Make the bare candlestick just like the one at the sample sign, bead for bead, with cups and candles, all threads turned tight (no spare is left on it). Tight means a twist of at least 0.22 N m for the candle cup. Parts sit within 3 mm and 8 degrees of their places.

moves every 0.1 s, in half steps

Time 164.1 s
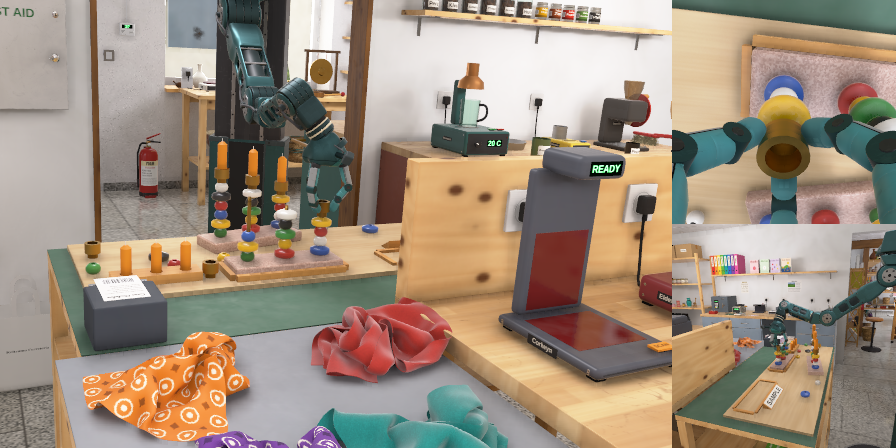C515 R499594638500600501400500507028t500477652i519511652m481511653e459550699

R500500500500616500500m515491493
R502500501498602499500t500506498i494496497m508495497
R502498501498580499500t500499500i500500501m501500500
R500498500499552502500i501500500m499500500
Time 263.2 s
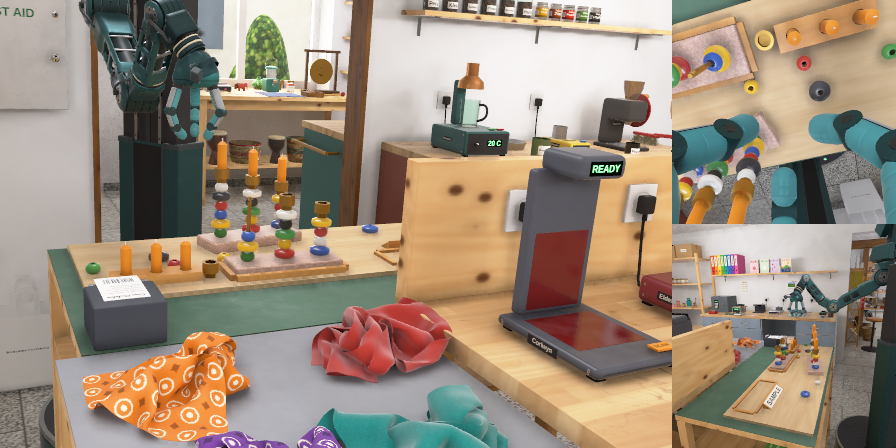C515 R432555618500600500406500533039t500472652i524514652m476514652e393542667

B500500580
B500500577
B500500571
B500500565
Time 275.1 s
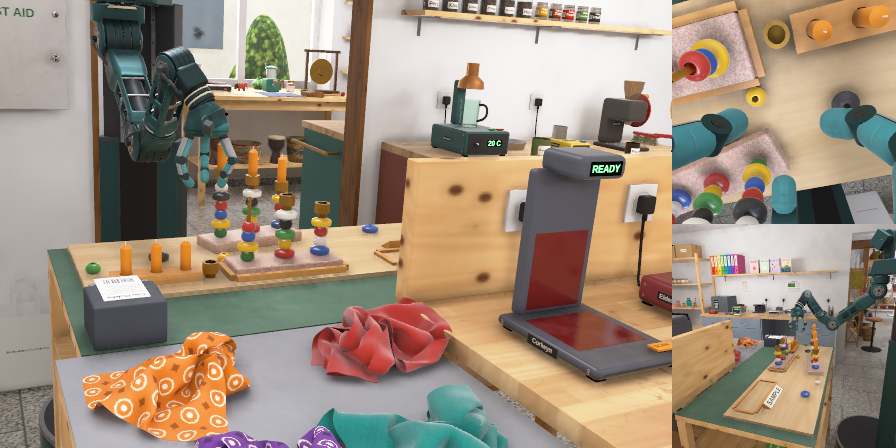C515 R437581624501600499405501531055t500464652i531518652m469518652e397571669

R394538520502514501500
R403554519502514501500
R415572517503512502500
R436588513502508501500
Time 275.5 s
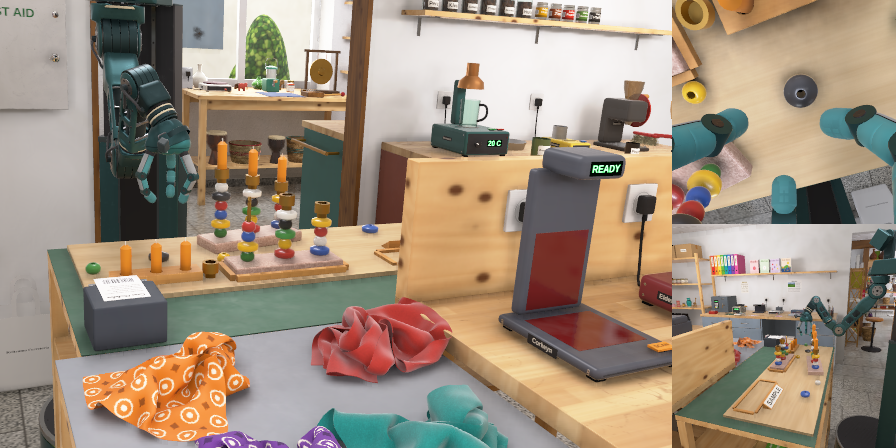C515 R415594628501600500409501541055t500464652i531518652m469518652e384582676

R460602509500506503500
R481608505500506503500
R492598501
R497576500500502500500
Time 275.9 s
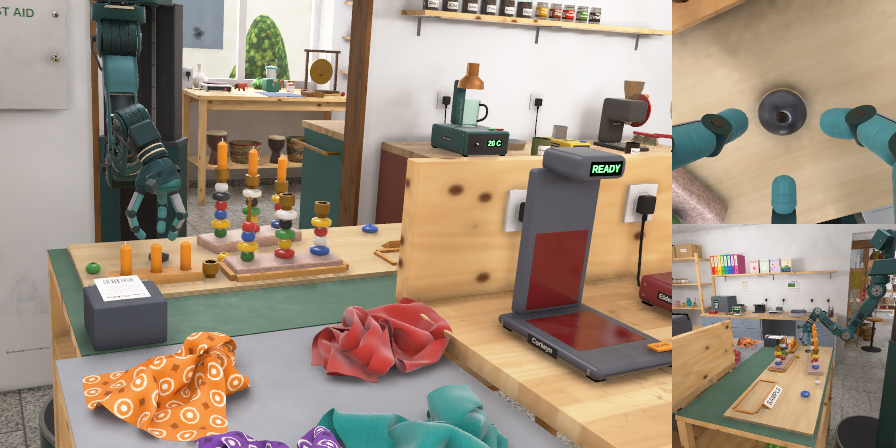C515 R411613629499600500410499544055t500464652i531518652m469518652e377591688

R500548500498502499500
R500522500
hold
hold
hold
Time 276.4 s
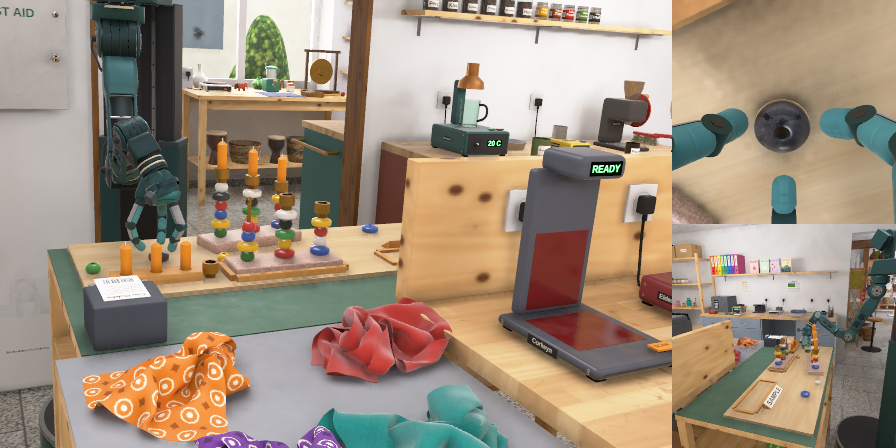C515 R411619629500600500410500545055t500464652i531518652m469518652e376593691

hold
R501514498
R503528500t500502500i498499500m502499500
R502532501t500504500i496498500m504498500
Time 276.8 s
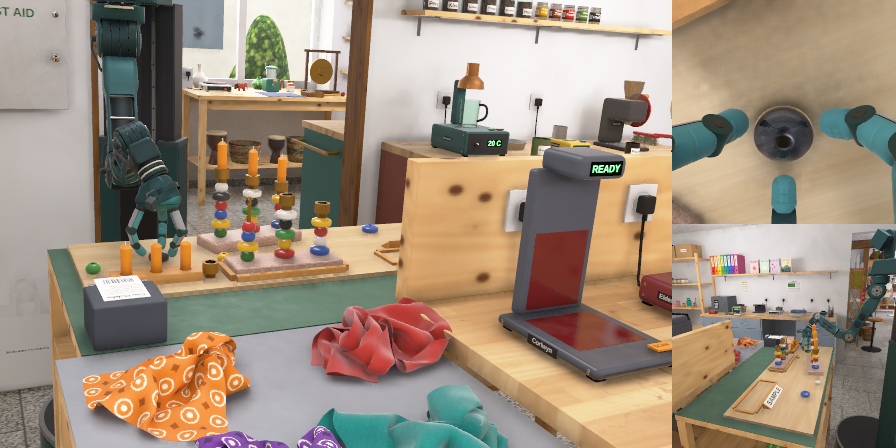C515 R411623629500600500410500544053t500465652i530518652m470517652e376593692

R502524501t500504500
R500516500t500504500i496498500m504498500
R500510500t500504500i496498500m504498500
Rt500504500i496498500m504498500
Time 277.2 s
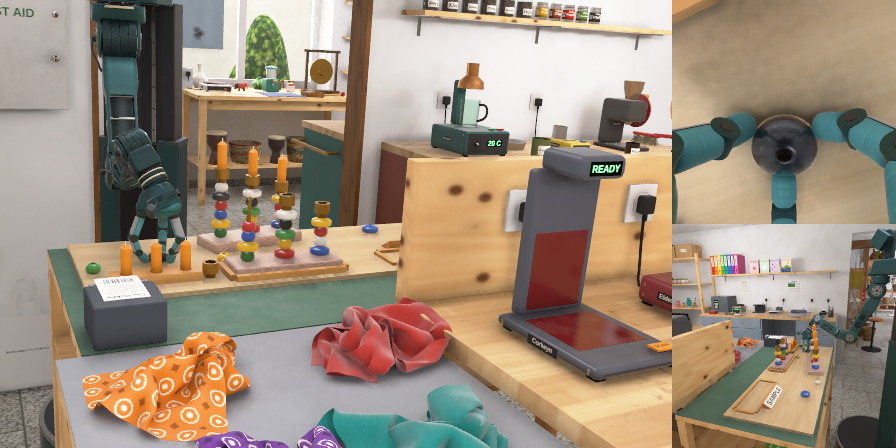C515 R412626629500600500410500544044t500470652i526515652m474515652e375594694

R500502500t500504500i496498500m504498500
Rt500501500i499500500m501500500
Rt500506498i491495497m509495497
Rt500513495i483490492m517490492
Rt500517493i478487489m522487489
R500498500m521488489
R500494500
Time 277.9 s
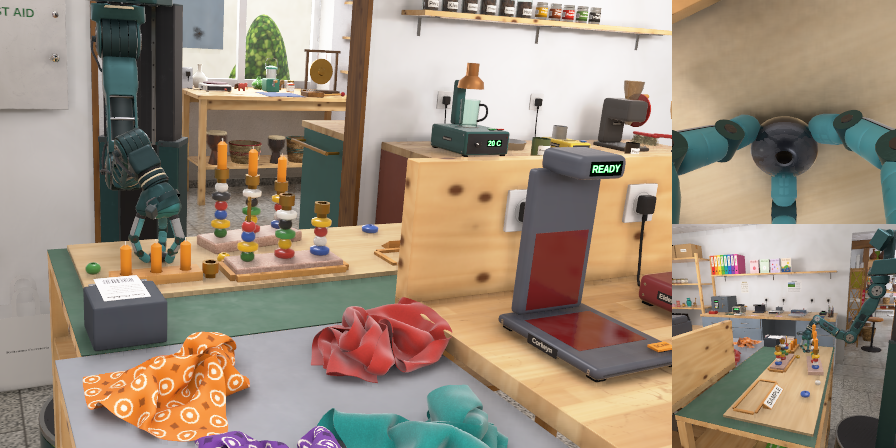C515 R412626629500600500410500544038t500473652i524514652m476514652e375594694

R500486500
R500462500500498500500
R501434498
R510410497500498500500
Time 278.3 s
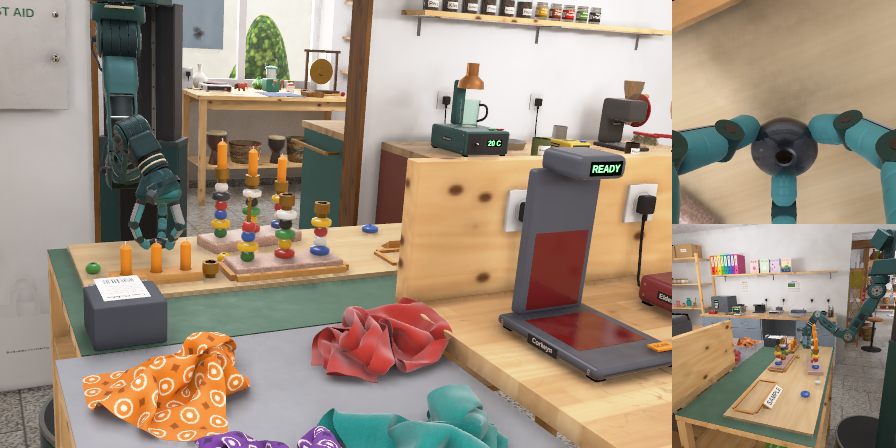C515 R412616629500600499410500544038t500473652i524514652m476514652e376593691

R521400496500496500500
R538400494500494500500
R554408490502492501500
R570422486502490501500
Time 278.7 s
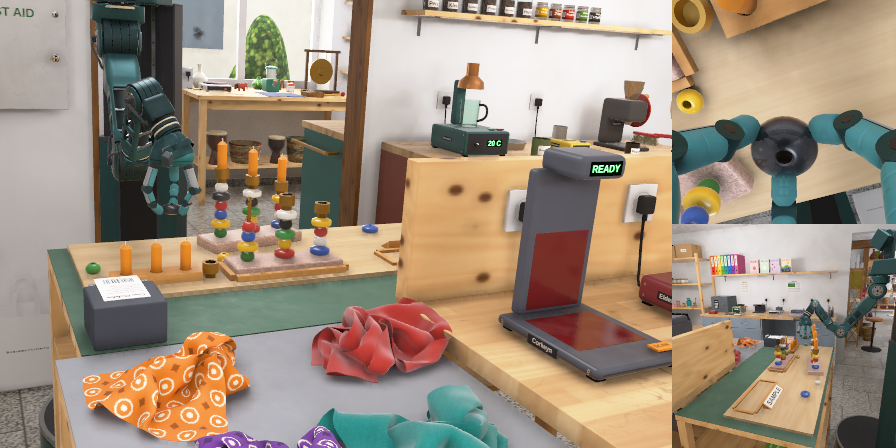C515 R421596627500600499408500539038t500473652i524514652m476514652e383585680

R582432484500490500500
R591444483500488500500
R596452482501488498500
R598460483501488498500
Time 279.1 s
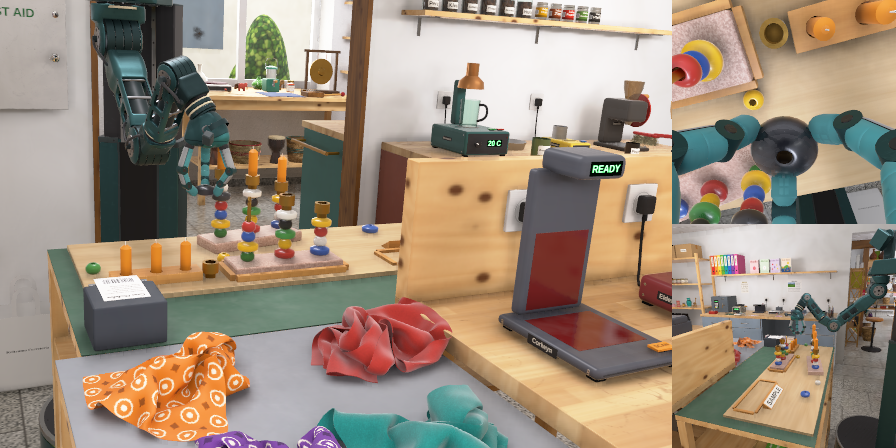C515 R440585623500600500405500531038t500473652i524514652m476514652e396573671

R599462482498488499500
R596468482498488499500
R587478485498490499500
R560498489498492499500
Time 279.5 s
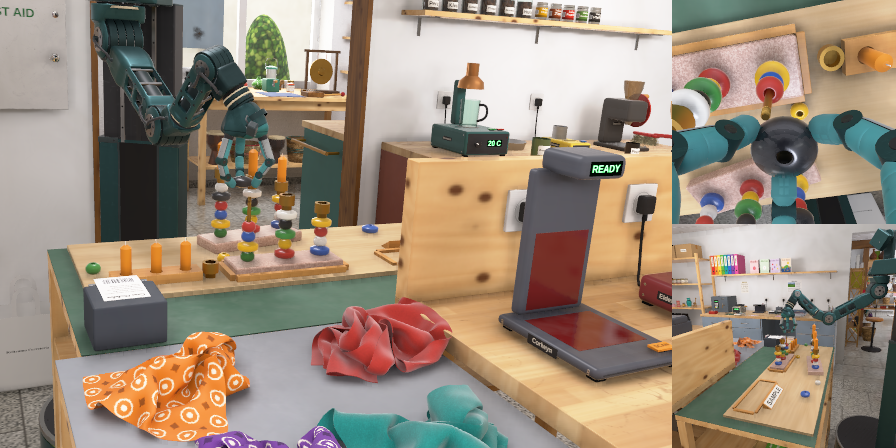C515 R459579620499600500403499524038t500473652i524514652m476514652e408560667

R531516494
R510518497
hold
hold
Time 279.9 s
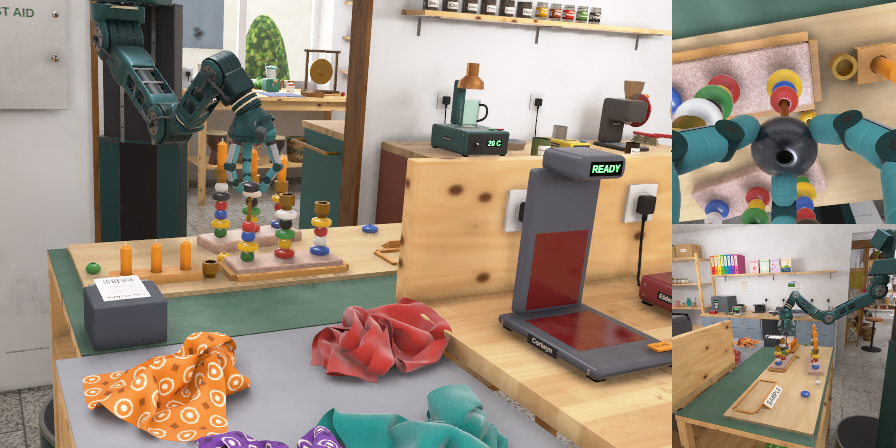C515 R461582620500600500403500523038t500473652i524514652m476514652e409558668

hold
R500506497
R501512496
R500518497
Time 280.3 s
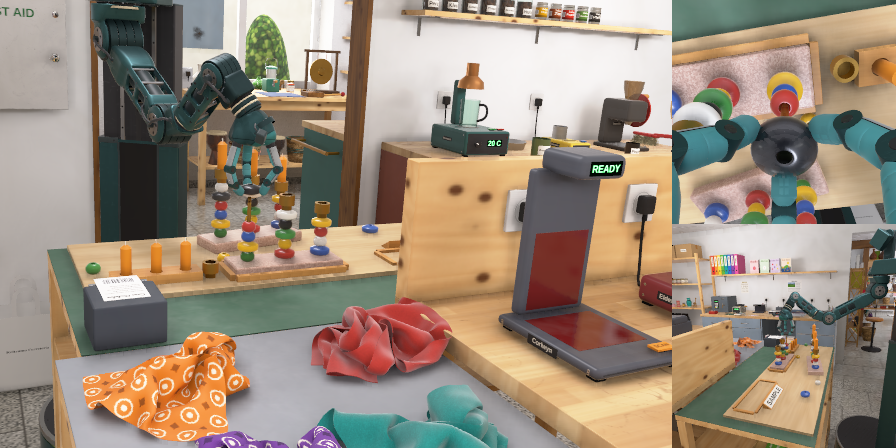C515 R462583619500600500403500523038t500473652i524514652m476514652e409559668

R500520500
R500526500
R500532500
R499546502
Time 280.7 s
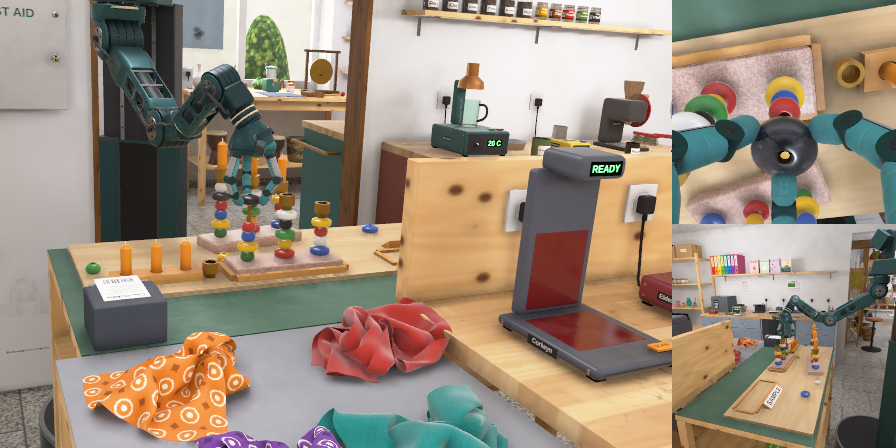C515 R462589619500600500403500523038t500473652i524514652m476514652e408561669

R500556500
R500542500
R500522500t500512495i484491493m516491492
R500508500t500504499i494497498m506497498
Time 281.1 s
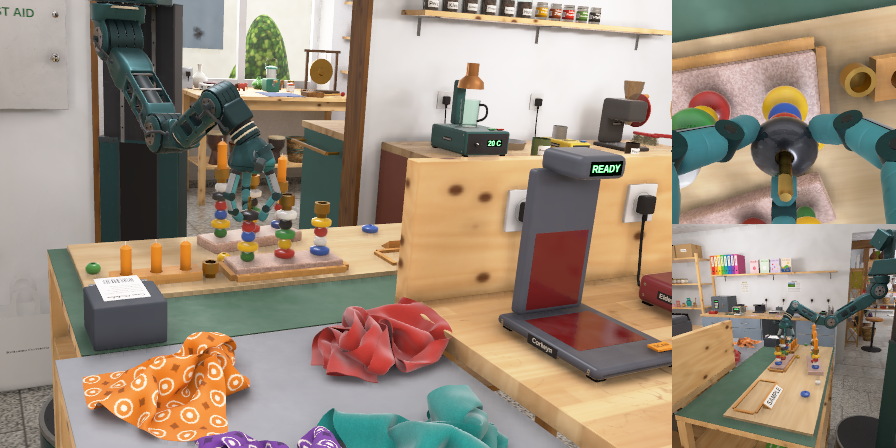C515 R462597619500600500403500523038t500473652i524514652m476514652e407565671

Rt500499500i501500500m499500500
Rt500499500
Rt500498500i501501500m499501500
Rt500498500i502501500m499501500
Rt500495500i505503500m495503500
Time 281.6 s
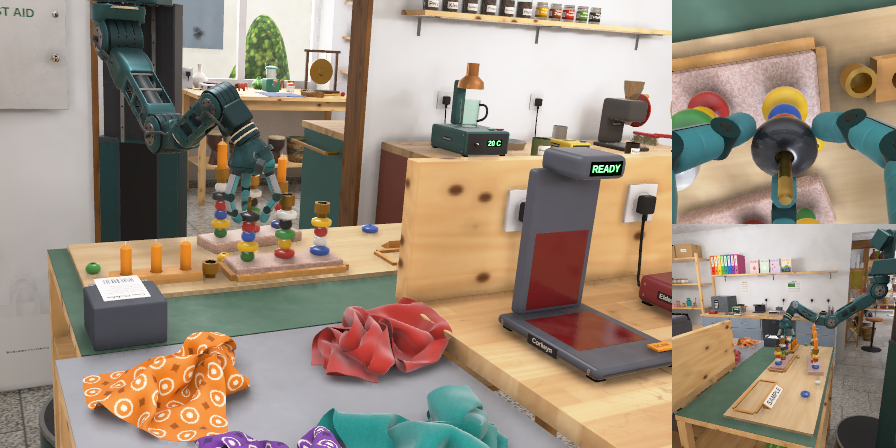C515 R462597619500600500403500523045t500469652i527515652m474515652e407565671

Rt500495500
hold
Rt500498500
R500482500500498500500
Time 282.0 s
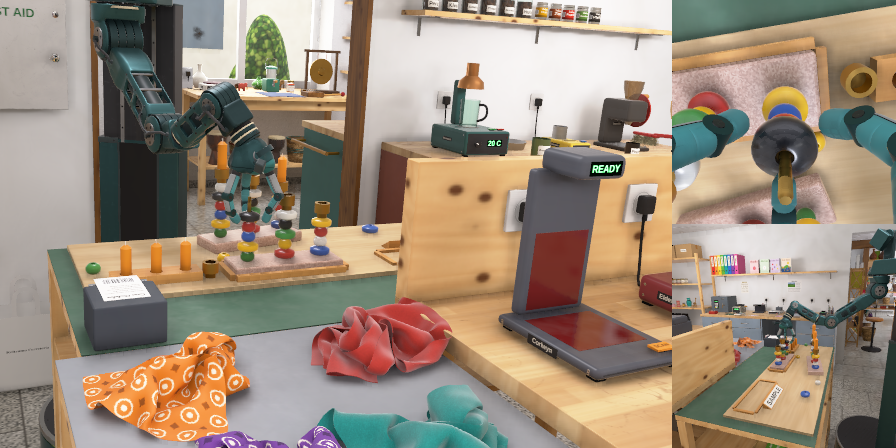C515 R461597619500600500403500523054t500465652i531518652m469518652e407565671

R500450500500496500500
R511426509500494500500
R528424525500490500500
R551438546500486500500
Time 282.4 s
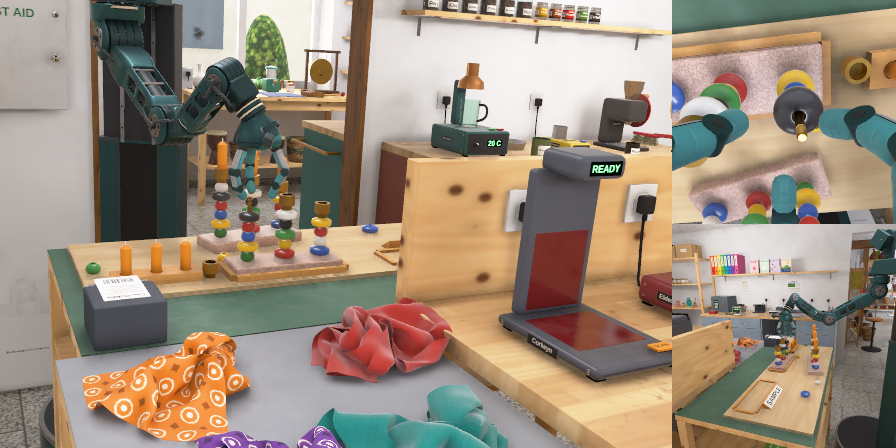C515 R465583622500600500401500517054t500464652i531518652m469518652e410560669

R571458562500482500500
R578480572502480501500t500504500i496498500m504498500
R575494583502478501500
R564506590500478500500t500504500i496498500m504498500
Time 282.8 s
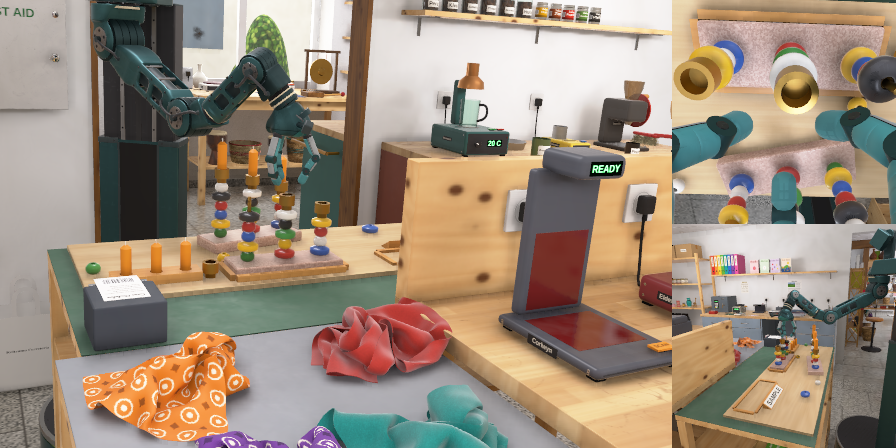C515 R481579638499600500400499502048t500468652i528516652m472516652e420555675

R552514595498478499500t500500501i499500500m501500500
R541524599500480500500t500505499i494496498m506496498
R537530601501480498500t500502500i499499500m502499500
R531534602501480498500t500504499i496497499m505497499
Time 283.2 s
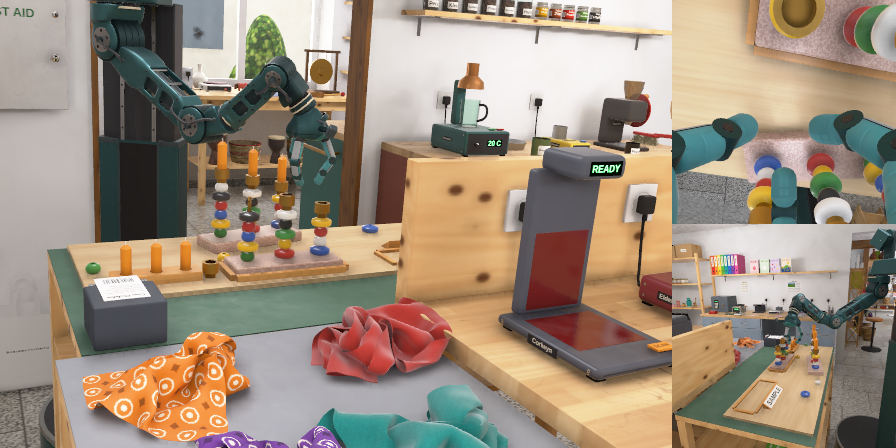C515 R490585659500600499401500487040t500471652i524514652m476514652e424560686

R527536601500480500500t500509497i490494496m510494496
R524538601502480501500t500501500i499499500m501499500
R521540601502480501500t500497501i504502502m496503502
R519542602501480498500
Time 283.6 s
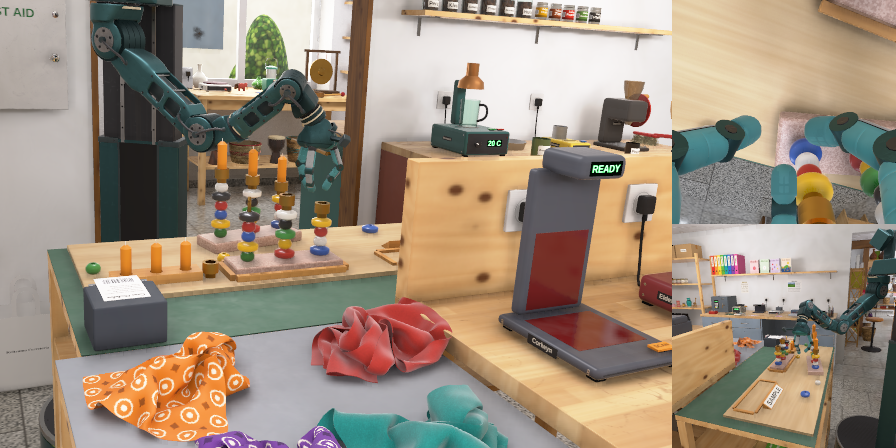C515 R494592678500600500403499475034t500474652i521512651m479512651e426567697

R519542602501480498500
R518546599500480500500
R518552596500482500500
R517562588500484500500
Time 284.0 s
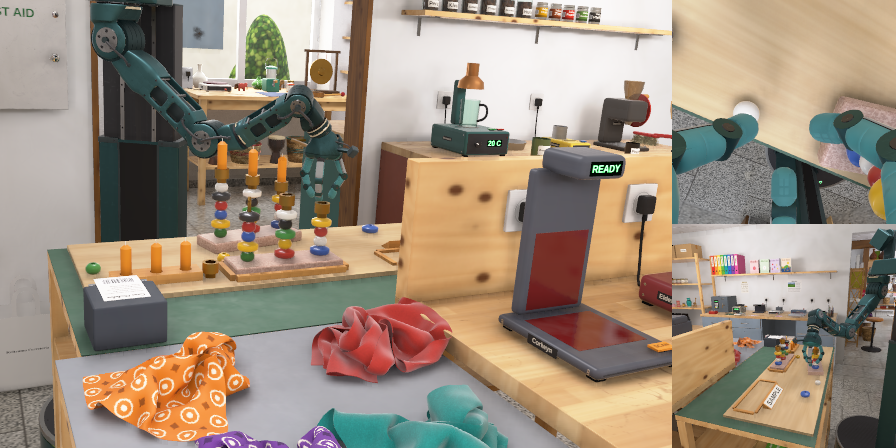C515 R499603701500600499408500460041t500471652i525514652m475514652e425573708

R515574574503484500500
R510576552503488500500
R504566527501494498500
R501544508
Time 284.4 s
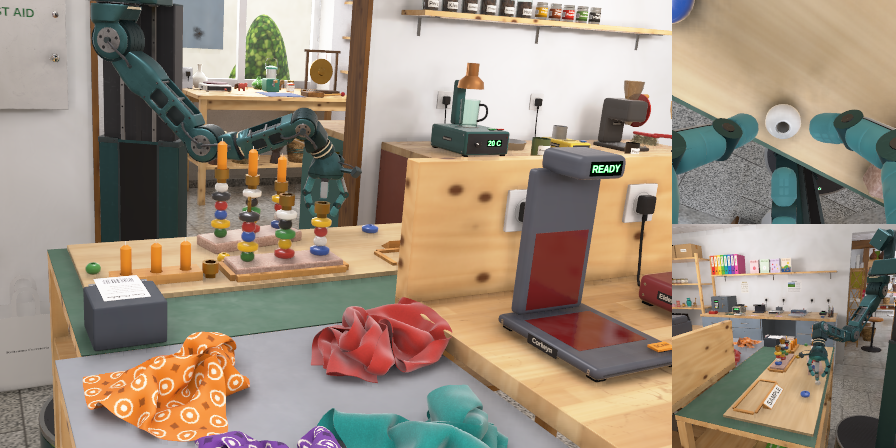C515 R501618710500600500412500453041t500471652i525514652m475514653e423576714

R499520502500498500500
hold
hold
hold
hold
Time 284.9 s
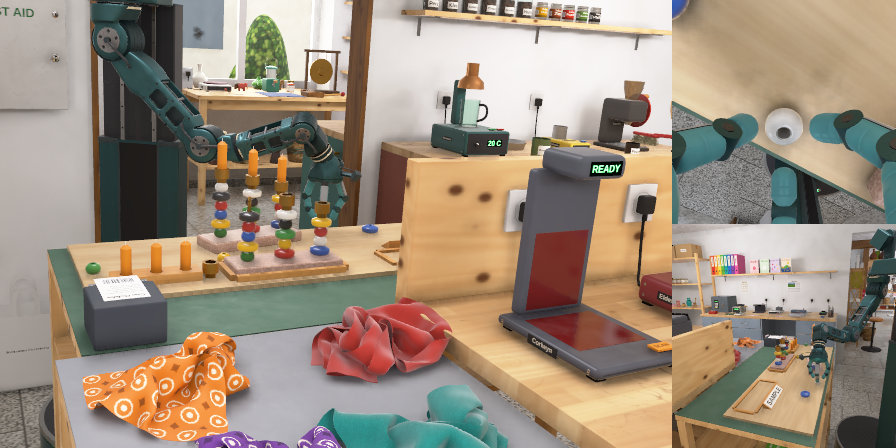C515 R500619710500600500412500453041t500471652i525514652m475514653e422577714

R501514498
R501528498t500502500i498499500m503499500
R500532500t500504500i496498500m504497500
R500526500i496498500
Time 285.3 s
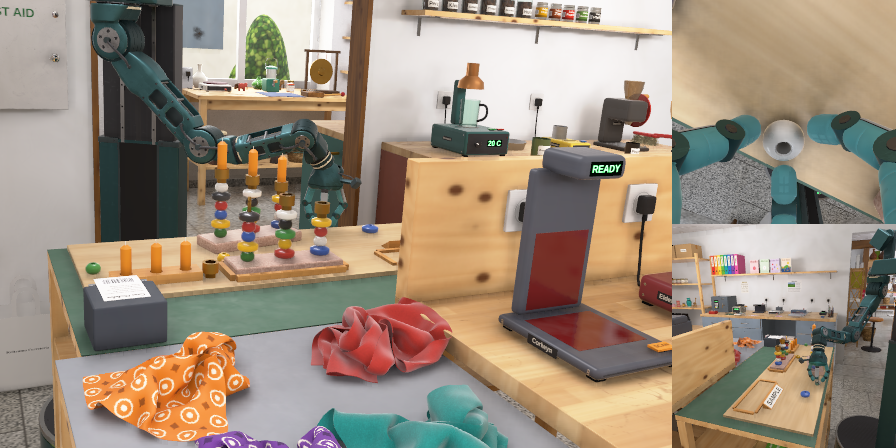C515 R501624710499600500412500453035t500474652i523513652m478513653e422577714

R500518500t500504500i496497500m505497500
R500510500t500504500i496497500m504497500
Rt500504500i496497500m505497500
Rt500502501i495497500m501500500
Rt500505498i492496496m508495496
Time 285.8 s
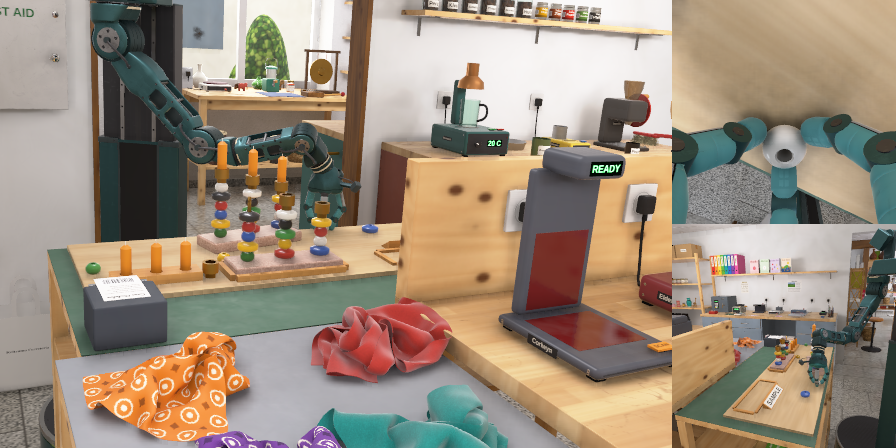C515 R501626710500600500412500453027t500478653i519511653m481511653e421578714

Rt500511494i485491491m516491491
Rt500512494i485491491m516491491
Rt500511495
hold
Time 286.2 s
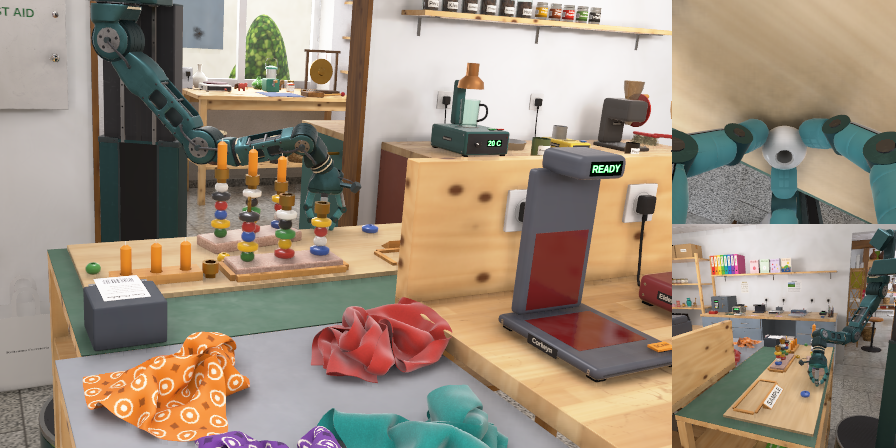C515 R501626710500600500412500453025t500479652i518510652m483510652e421578714

R500494500
R500486497
R499460489500504500500
R494436475500506500500
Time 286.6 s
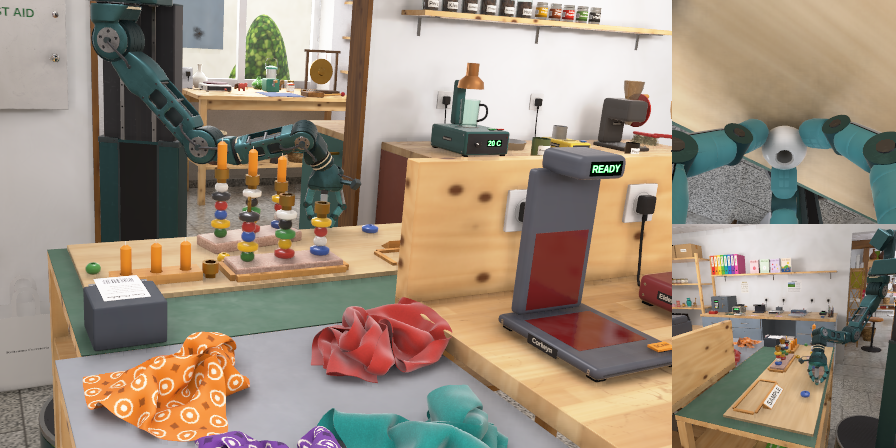C515 R501622709500600500411500454025t500479652i518510652m483510652e422577714

R490424448500510500500
R484426423500514500500
R481432408500518500500t500512495i483490491m517490491
R479440404500518500500t500513494i482490490m519489490
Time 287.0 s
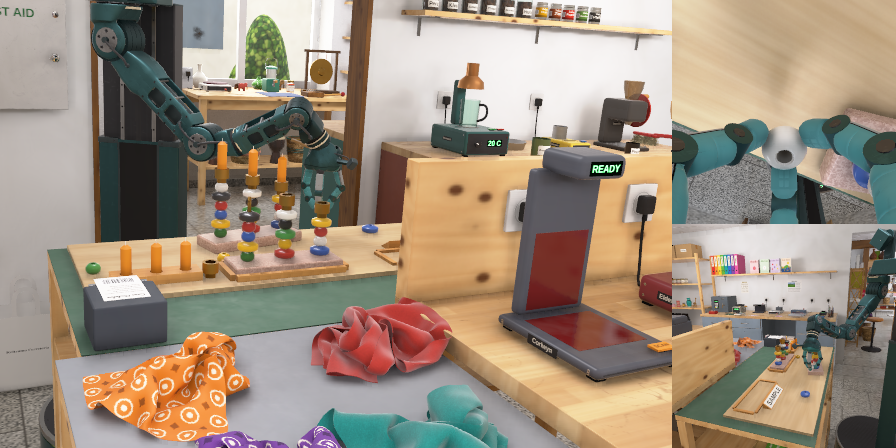C515 R498607695500600500407500462024t500479652i518510652m483510652e423574707

R481442403500518500500t500514494i481489489m520488489
R481442403499518502500t500515493i480489488
R480444400499520502500m520488488
R477446400500520500500i479488488
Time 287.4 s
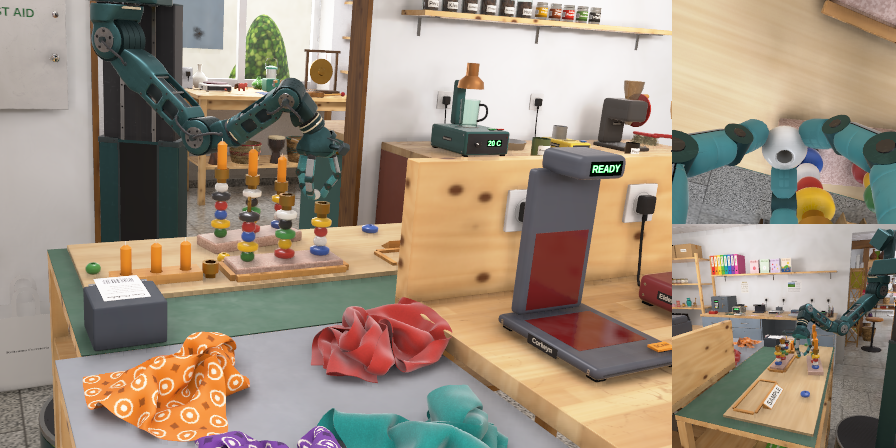C515 R494595675500600500403500475024t500479651i518510652m483510652e424568696

R476446402500518500500
R473448402499518502500
R469450401499520502500
R463452402500520500500
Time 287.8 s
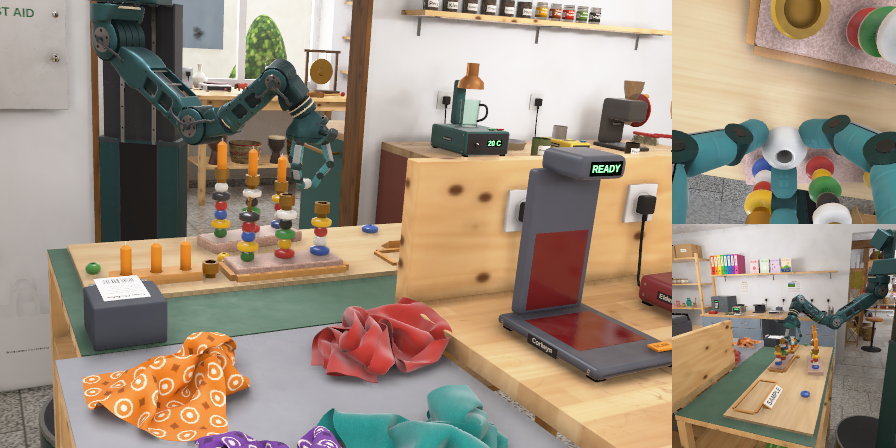C515 R488584654500600500401500489024t500479651i518510652m483510652e424560684

R455458403500520500500
R448466405498520499500
R436478410498520499500
R425488417500520500500
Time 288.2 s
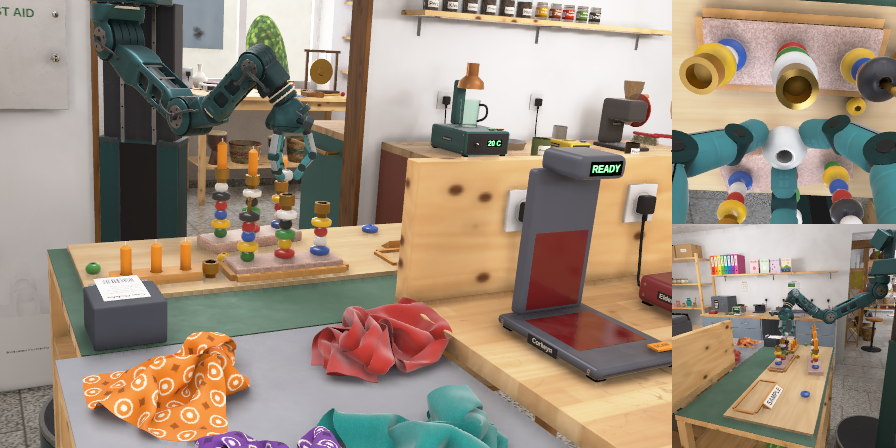C515 R477577634501600500400501504024t500479651i518510652m483510652e419554673

R419500425499520502500
R424510434499518502500
R448524456500512500500
R475528477500508500500
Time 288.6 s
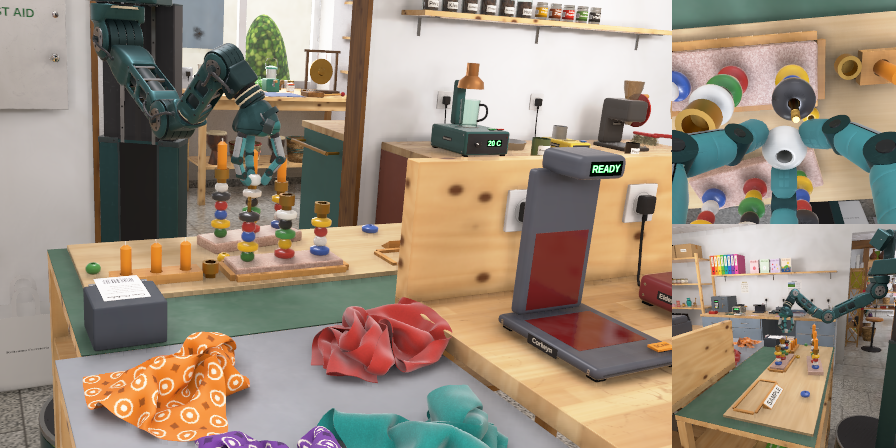C515 R462579620500600500401500516024t500479651i518510652m483510652e410557667

R492522494
R498508499
hold
hold
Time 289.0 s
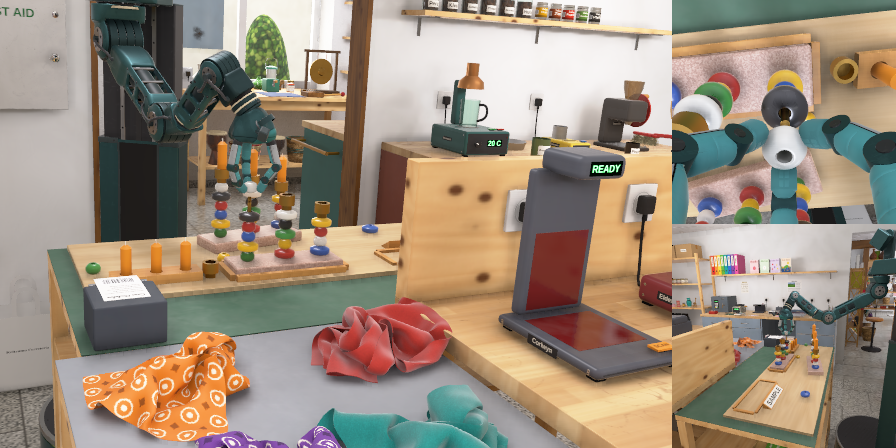C515 R461582619500600500402500518024t500479651i518510652m483510652e409558667

R497504500
R497512500
R499518502
R500522500
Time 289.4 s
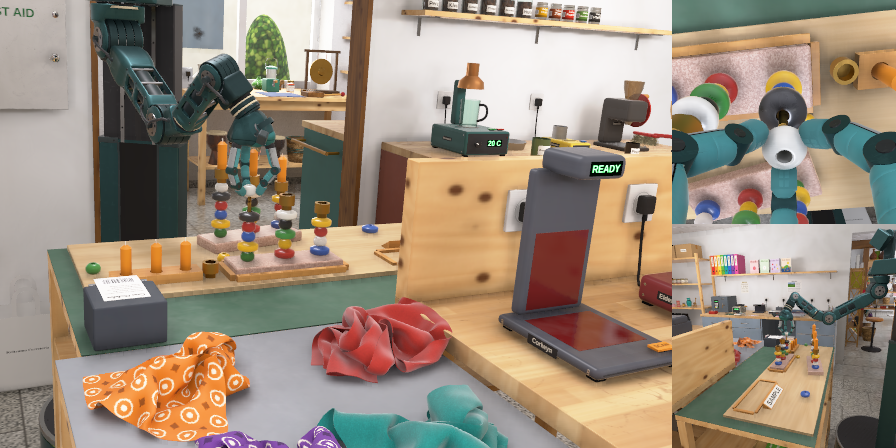C515 R461583619500600500402500518024t500479651i518510652m483510652e409559668

R500532500
R500540500
R500532500
R500518500t500512495i484491492m516491492
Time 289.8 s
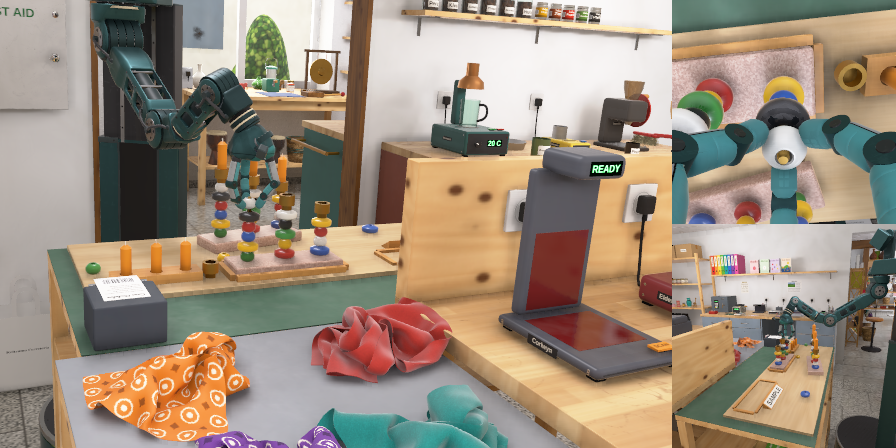C515 R461591619500600500402500517024t500479651i518510652m483510652e407562669

R500508500t500504499i494497498m506497498
Rt500499500i501500500m499500500
Rt500499500
Rt500498499i501501499m499501499
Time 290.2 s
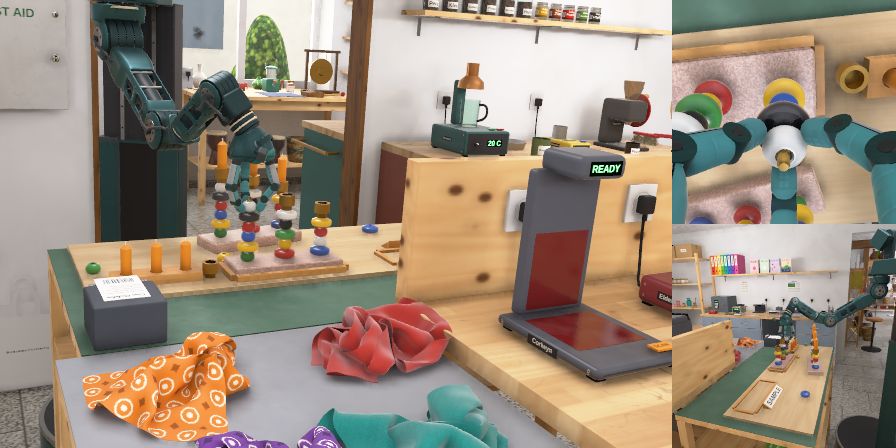C515 R461592619500600500402500517028t500477652i519511653m481511653e407563670

Rt500498499i501501499m498501499
Rt500495500i504503500m495503500
hold
hold
